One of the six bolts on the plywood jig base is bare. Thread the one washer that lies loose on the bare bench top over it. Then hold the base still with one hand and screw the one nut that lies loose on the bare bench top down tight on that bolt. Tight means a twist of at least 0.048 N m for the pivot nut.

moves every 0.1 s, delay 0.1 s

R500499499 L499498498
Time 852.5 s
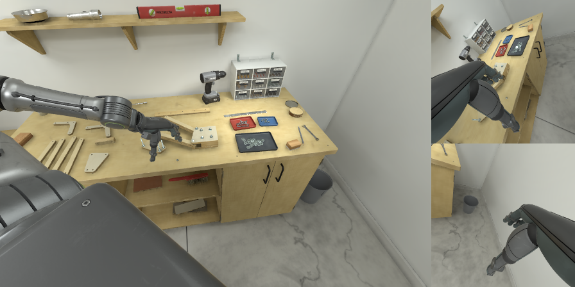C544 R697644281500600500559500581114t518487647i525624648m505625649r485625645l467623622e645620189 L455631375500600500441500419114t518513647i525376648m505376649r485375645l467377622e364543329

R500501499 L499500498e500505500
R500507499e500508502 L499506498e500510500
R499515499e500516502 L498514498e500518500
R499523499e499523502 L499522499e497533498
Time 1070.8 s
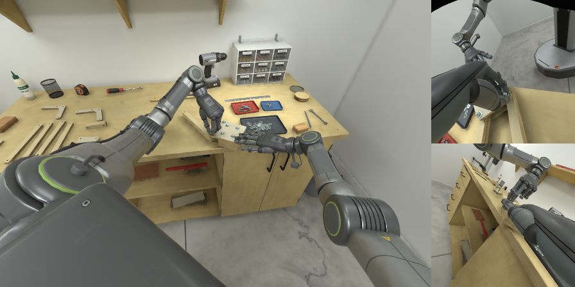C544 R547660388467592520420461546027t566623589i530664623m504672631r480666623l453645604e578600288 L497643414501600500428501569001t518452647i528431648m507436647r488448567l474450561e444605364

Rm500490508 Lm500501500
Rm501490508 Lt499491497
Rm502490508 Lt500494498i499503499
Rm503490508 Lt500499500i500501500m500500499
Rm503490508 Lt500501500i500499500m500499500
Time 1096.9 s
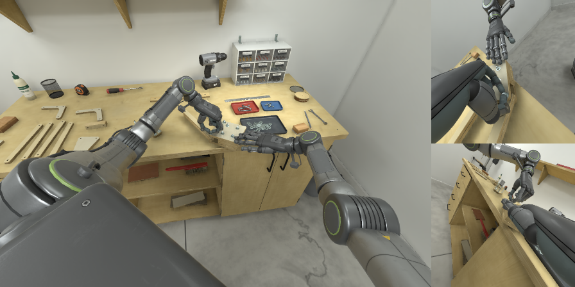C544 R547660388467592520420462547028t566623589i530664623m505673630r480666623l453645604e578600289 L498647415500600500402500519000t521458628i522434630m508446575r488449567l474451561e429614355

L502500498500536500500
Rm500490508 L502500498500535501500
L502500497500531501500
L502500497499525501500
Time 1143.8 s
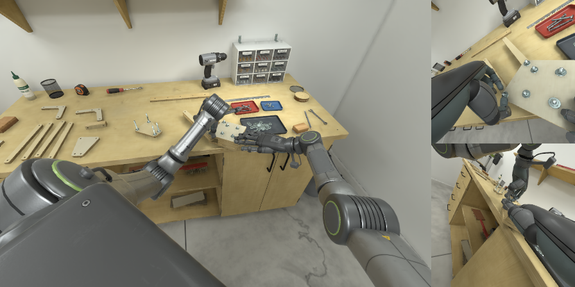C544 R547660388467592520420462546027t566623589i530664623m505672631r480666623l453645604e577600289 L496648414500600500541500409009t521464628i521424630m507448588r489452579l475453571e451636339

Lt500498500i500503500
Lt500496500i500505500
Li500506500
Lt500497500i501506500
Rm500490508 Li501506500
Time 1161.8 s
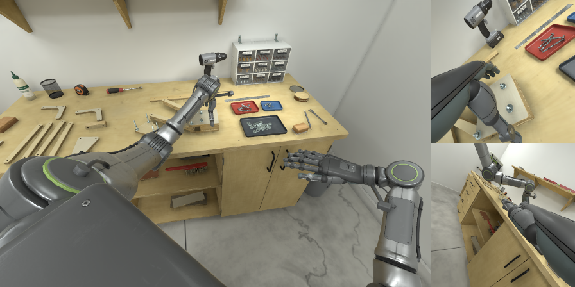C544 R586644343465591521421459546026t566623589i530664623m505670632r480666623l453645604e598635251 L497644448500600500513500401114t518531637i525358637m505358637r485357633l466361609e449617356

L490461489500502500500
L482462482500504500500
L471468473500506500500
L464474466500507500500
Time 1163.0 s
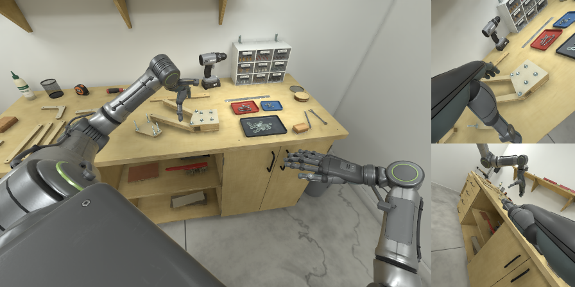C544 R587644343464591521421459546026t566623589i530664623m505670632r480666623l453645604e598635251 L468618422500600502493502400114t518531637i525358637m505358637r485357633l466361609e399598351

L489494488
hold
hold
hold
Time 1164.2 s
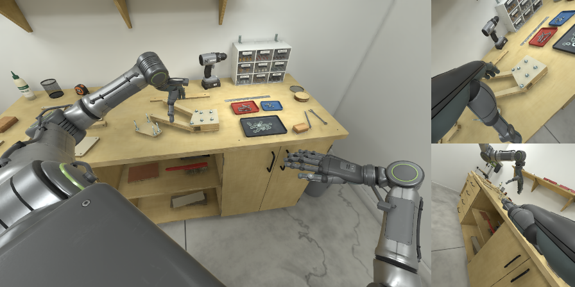C544 R587644343465591521421459546026t566623589i530664623m505670632r480666623l453645604e598635251 L462615417500600500489500401114t518531637i525358637m505358637r485357633l466361609e390589348

done
